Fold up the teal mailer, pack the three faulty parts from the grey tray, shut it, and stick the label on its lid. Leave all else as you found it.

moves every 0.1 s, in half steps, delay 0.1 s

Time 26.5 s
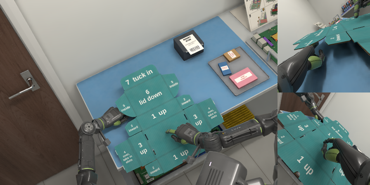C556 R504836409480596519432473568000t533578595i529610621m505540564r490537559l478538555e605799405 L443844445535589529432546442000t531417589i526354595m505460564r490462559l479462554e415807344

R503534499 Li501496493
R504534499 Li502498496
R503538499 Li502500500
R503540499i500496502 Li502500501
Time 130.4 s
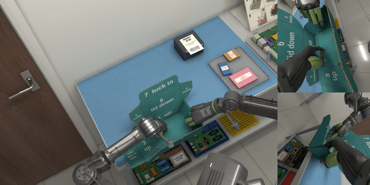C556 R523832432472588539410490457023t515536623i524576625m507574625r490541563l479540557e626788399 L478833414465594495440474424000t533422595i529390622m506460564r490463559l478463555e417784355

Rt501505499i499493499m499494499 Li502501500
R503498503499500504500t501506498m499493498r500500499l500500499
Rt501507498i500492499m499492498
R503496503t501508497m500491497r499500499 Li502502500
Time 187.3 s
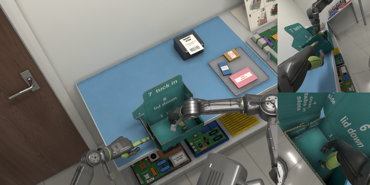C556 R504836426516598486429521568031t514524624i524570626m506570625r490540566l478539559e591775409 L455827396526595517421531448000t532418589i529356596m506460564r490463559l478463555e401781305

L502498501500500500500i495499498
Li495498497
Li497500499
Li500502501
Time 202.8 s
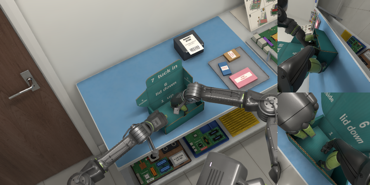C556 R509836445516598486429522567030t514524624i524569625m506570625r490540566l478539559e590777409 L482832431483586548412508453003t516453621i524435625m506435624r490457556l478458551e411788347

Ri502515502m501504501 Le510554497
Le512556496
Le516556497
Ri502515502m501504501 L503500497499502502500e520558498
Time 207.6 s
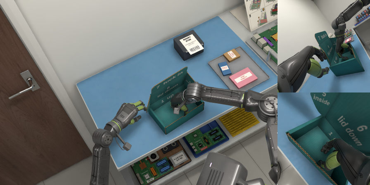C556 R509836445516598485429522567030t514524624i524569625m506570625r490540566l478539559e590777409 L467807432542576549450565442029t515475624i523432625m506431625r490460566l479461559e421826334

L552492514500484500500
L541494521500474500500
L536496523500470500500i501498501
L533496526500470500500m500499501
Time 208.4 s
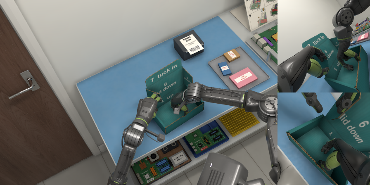C556 R509836444516598486429522567031t514524624i524570625m506570625r490540566l478539559e590777409 L484805440522576561473565428028t515475624i524431626m506433625r490460566l479461559e433832345

L507502541500470500500m501497501
L504502537499472502500
L503502522499482502500
Lm500497500
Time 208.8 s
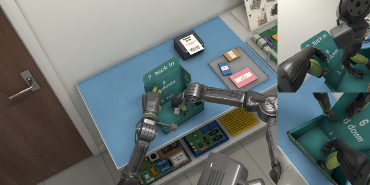C556 R509836444516598485429521567031t514524624i524570625m506570625r490540566l478539559e590777409 L485805448508576564490565424029t515475624i524431626m507432626r490460566l479461559e445835353

hold
hold
Ri503518502 L497500503
hold
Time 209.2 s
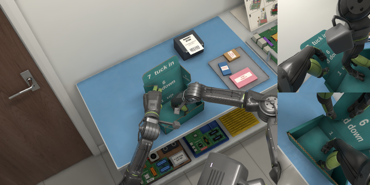C556 R509836444516598485429521567031t514524624i524570625m506570625r490540566l478539559e590777409 L485805449506576564492565424029t515475624i524431626m507431625r490460566l479461559e446835354

hold
Lm499499500
hold
Lm499499501
hold
L499500497500504500500
L498500482500516500500
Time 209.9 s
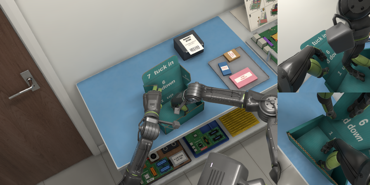C556 R509836444516598486429521567031t514524624i524570626m506570625r490540566l478539559e590777409 L485805449507576564492565424030t515475624i524431626m506430626r490460566l479461559e446835354

Ri502518501 L495500466500528500500
L489500460500532500500m500500499
L484500461498534499500m500501499
L484502462498534499500
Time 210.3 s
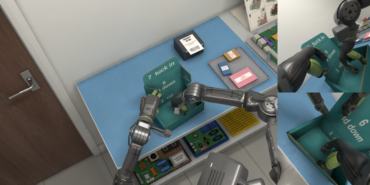C556 R509836444516598486429521567031t514524624i524570626m506570625r490540566l478539559e590777409 L484805442519576562477565427029t515475624i524431626m506430625r490460566l479461559e437834348

L480502466498534499500
L476504472500532500500m501500500
L472504477501528498500
L471504481499526497500
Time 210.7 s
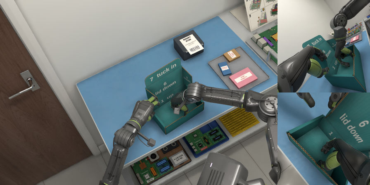C556 R509836444516598485429521567031t514524624i524570626m506570625r490540566l478539559e590777409 L480806435531577556461564434029t515475624i524431626m506431625r490460566l479461559e425828339

Ri503518501 L473502480498524499500
L492498468497510503500
L511496455494494504500
L519494447492488506500
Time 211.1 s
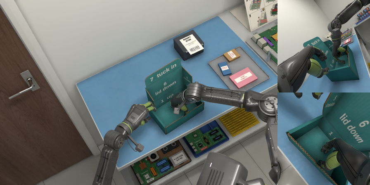C556 R509836445516598485429522567030t514524624i524569625m506570625r490540566l478539559e590777409 L476806428538578550452563439029t515475624i524431626m507431625r490460566l479461559e419824333

L517496453492488504500
Ri503519501 L509498474495492502500
hold
hold
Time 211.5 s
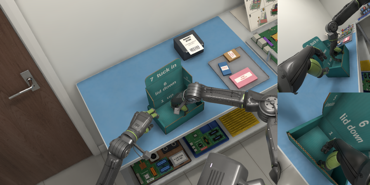C556 R509836444516598486429521567031t514524624i524570625m506570625r490540566l478539559e590777409 L478806420533581550455559433029t515475624i524431626m507431625r490460566l479461559e416822328

hold
hold
Ri502518501
hold
L501500503
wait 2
R503514497 L495502496500502500500
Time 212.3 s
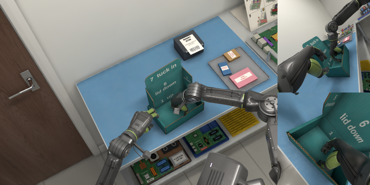C556 R509836444516598485429522567031t514524624i524570625m506570625r490540566l478539559e590777409 L478806420533581549455559433029t515475624i524431626m507431625r490460566l479461559e416822328

R503498497i503518502m500501500 L468508472503516499500
R501474498 L436514446504528495500e480498419
R497438501503500503500i502512501e503466497 L420516432505534493500e497516418
R496406501511500510500i499493500 L420516425506538494500e508522435
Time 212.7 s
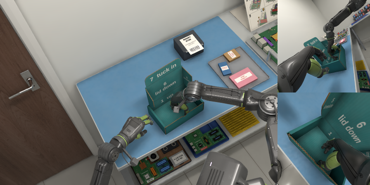C556 R509833445517597485429523567039t514524624i526587627m506570625r490540566l478539559e590776409 L469809413541579545448561441029t515475624i524431626m507431625r490460566l479461559e413821318

R509410499514508514500i498485499 L421512423508540494500
R524434498514516514500i498485499 L426514427506538494500
R534458499514522514500 L455508454504524495500
R543474498514526514500 L484502484
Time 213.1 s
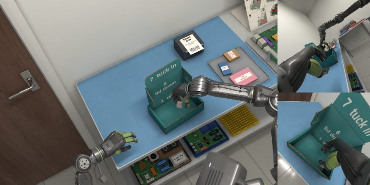C556 R510817445508599493432510573033t514524624i524574626m506570625r490540566l478539559e597767408 L454812398555575538438567458029t515475624i524431626m507431625r490460566l479461559e415825307

R564486512511520510500 L499498497499504502500
R582490527505512504500 L503498499499502502500
R592490533502506501500e567498479
R599492533500506500500
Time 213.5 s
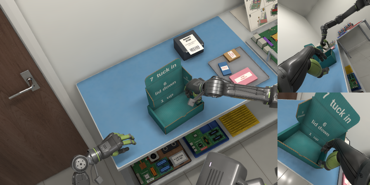C556 R525813449500600501444499583032t514524624i524570626m506570625r490540566l478539559e610767405 L452812397557574535437567462029t515475624i524431626m507431625r490460566l479461559e415825307

R604492524500510500500
R606494512500514500500
R608496506500516500500
R608496506500518500500e566502457
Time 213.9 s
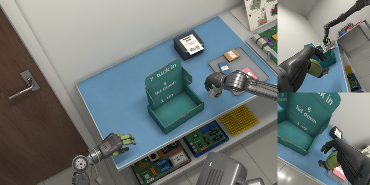C556 R548812454500600501451499587032t514524624i524570626m506570625r490540566l478539559e626768398 L452812397557574535437567461029t515475624i524431626m507431625r490460566l479461559e415826307

R607496508500518500500
R607494508500516500500 L501498498
R607494508498516499500
R602496506498516499500
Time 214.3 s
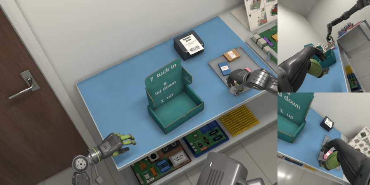C556 R571811456500600501463499593032t514524624i524570626m506570625r490540566l478539559e641769388 L452812396557574535437567461029t515475624i524431626m507431625r490460566l479461559e415826307

R565498502500510500500
R523498500
hold
hold
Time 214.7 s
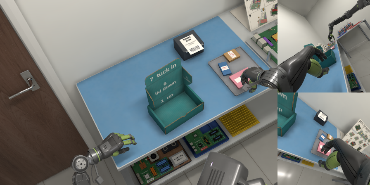C556 R583811457500600501469499595032t514524624i524570626m506570625r490540566l478539559e647771382 L452812396557574535437567461029t515475624i524431626m507431625r490460566l479461559e415826307

hold
hold
R501496496 L501498496
R502494494 L502496494
R502496494500502500500
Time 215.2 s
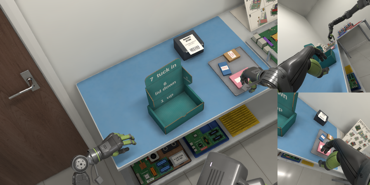C556 R583811457500600501469499595032t514524624i524570626m506570625r490540566l478539559e647771382 L452812396557574535437567461029t515475624i524431626m507431625r490460566l479461559e415826307

hold
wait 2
Rt500498500i500503500
Rt500489502i499513502m500507501r500499506l501500502
Rt500477501i498522501m499520502r499502529l502497517
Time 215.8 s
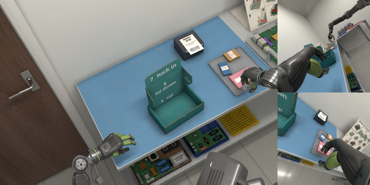C556 R583811456500600501469499595032t514524624i524570626m506570625r490540566l478539559e647771381 L452812396557574535437567461029t515475624i524431626m507431625r490460566l479461559e415825307

Rt501470499i497529498m498528501r495535553l498515542
Rt501475497i498520497m498524499r497558547l493549545
Ri499513497m499517498r499558524l492563525
Rr501532505l494546502
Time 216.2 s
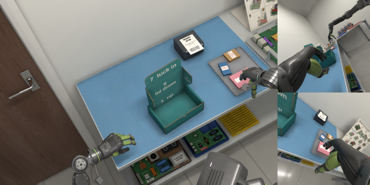C556 R583811456500600501469499595083t515497625i522598626m505594627r488555611l479542592e647771381 L452812396557574535437567461029t515475624i524431626m507431625r490460566l479461559e415825307

Rr501516498l500519494
Rl500508496
Rl500507496 Lt500502501i500498500
Rr500502500 Lt500511502i499487502m499492502r500501506l501501503
